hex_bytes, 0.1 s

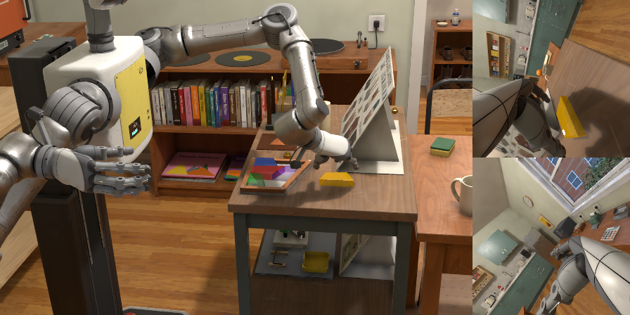R -214 484 1052, 92 10 37, 37 3 -93, 104, tips 9 -10 133, 25 112 135, 7 113 135, -11 113 131. L 240 775 1575, 11 79 60, -99 5 12, 63, tips 10 3 134, 16 -105 136, 7 -47 80, -11 -43 71. Base. Camera 827, -2 42 91, 100 5 0

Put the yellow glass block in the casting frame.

80080080080080080000080080080080080080080080080080080080080280180480080080065B800800800800800800800800800800800800800800800
